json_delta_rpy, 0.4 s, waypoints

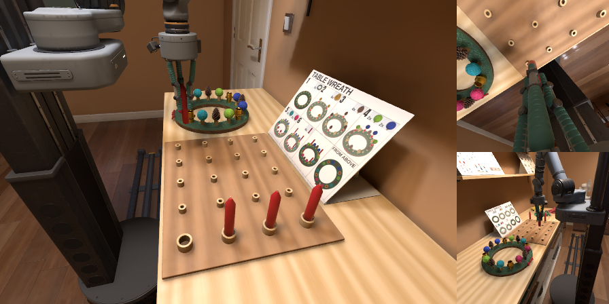R 326 -13 196, 0 -1 -100, 14 -99 1, 21. Base. Camera 309 -669 457, 20 80 -56, 97 -23 3

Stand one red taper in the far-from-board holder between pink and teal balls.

{"arm": {"position": {"x": 14.8, "y": 151.6, "z": 11.2}, "rotation": {"roll": 0.5, "pitch": -0.1, "yaw": 0.0}, "grip": 0.13}, "base": {"forward": 0.0, "left": 0.1, "turn_left": 0.0}}
